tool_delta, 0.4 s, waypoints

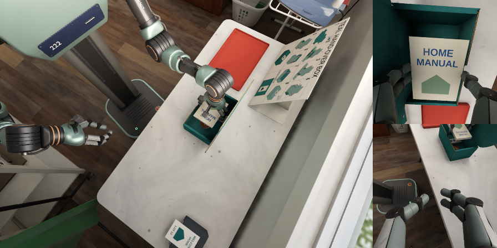R -337 639 159, 52 81 27, 63 -15 -76, 22, tips 0 -21 146, 12 19 146, -12 19 146. L 82 739 276, 0 100 0, -82 0 57, 95, tips 0 60 146, 12 -52 147, -12 -52 147. Base. Camera 853, -4 96 28, 100 4 0

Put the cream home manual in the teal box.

R500500500500500500501t500500499i500500500m500500500 L499490518500500500485t500483501i500513500m500513500 B500500500
